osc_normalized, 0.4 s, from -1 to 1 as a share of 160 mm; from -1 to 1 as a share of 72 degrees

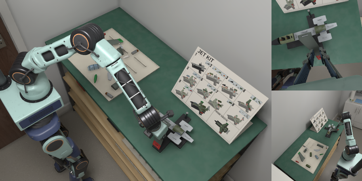R 369 -485 115, 32 5 -95, 13 -99 0, 22. Base. Camera -73 -856 1203, 38 47 -80, 78 -62 0

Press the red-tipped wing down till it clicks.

[0.515, 0.297, -0.051, -0.011, 0.066, 0.000, 0.67, 0.000, 0.000, 0.000]
